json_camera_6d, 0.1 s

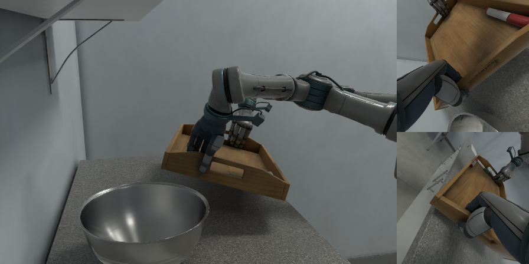R 149 46 1317, -31 92 23, -5 22 -97, 5, tips 15 38 121, 19 58 122, 3 58 123, -13 58 120, -28 56 107. L 11 88 874, -34 94 -1, 2 -1 -100, 5, tips 15 -38 121, 21 -58 122, 4 -58 123, -12 -58 120, -28 -56 107. Camera 455, 0 -97 -25
{"right": {"position": [0.149, 0.046, 1.317], "rotation": [0.950, 0.311, 0.020, -0.053, 0.225, -0.973], "gripper": 0.005, "thumb": [0.015, 0.038, 0.121], "index": [0.019, 0.058, 0.122], "middle": [0.003, 0.058, 0.123], "ring": [-0.013, 0.058, 0.120], "little": [-0.028, 0.056, 0.107]}, "left": {"position": [0.011, 0.088, 0.874], "rotation": [0.939, 0.344, 0.017, 0.021, -0.007, -1.000], "gripper": 0.005, "thumb": [0.015, -0.038, 0.121], "index": [0.021, -0.058, 0.122], "middle": [0.004, -0.058, 0.123], "ring": [-0.012, -0.058, 0.120], "little": [-0.028, -0.056, 0.107]}}

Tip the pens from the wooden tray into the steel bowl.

{"right": {"position": [0.133, 0.040, 1.297], "rotation": [0.907, 0.420, 0.035, -0.036, 0.159, -0.987], "gripper": 0.000, "thumb": [0.020, 0.075, 0.096], "index": [0.020, 0.037, 0.113], "middle": [0.005, 0.044, 0.116], "ring": [-0.012, 0.049, 0.116], "little": [-0.029, 0.055, 0.107]}, "left": {"position": [0.013, 0.044, 0.846], "rotation": [0.892, 0.450, 0.037, 0.073, -0.062, -0.995], "gripper": 0.000, "thumb": [0.021, -0.076, 0.096], "index": [0.020, -0.038, 0.113], "middle": [0.005, -0.044, 0.116], "ring": [-0.012, -0.050, 0.117], "little": [-0.028, -0.056, 0.107]}}
